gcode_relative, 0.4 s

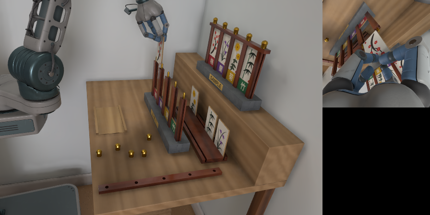R 628 71 323, 43 -4 -90, 90 -8 44, 0, tips 0 0 152, 21 0 125, 0 18 161, -21 0 125. Base. Camera 250 -878 595, 35 79 -50, 93 -36 9

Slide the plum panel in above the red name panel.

G91 G1 X0.3 Y-0.6 Z-10.7 A0.0 B0.0 C0.0 S0.1
